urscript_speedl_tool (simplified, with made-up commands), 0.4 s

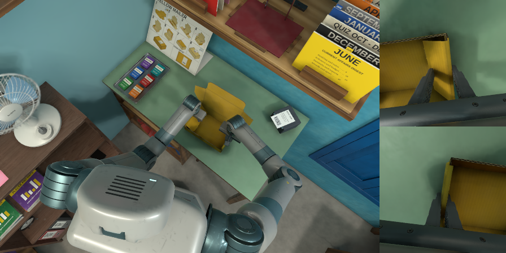R 220 1347 415, 0 100 0, -82 0 57, 9. L 37 1316 542, 10 98 15, -82 0 57, 43. Base. Camera 1369, 0 94 35, 100 0 0

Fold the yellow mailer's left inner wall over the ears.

right: speedl(in_tool([0.000, 0.000, -0.002, 0.00, 0.00, 0.00]), a=5)
right: rq_move(243)
left: speedl(in_tool([0.005, 0.004, 0.025, 0.00, 0.00, 0.00]), a=5)
left: rq_move(172)
set_base([0.000, 0.000, 0.000])
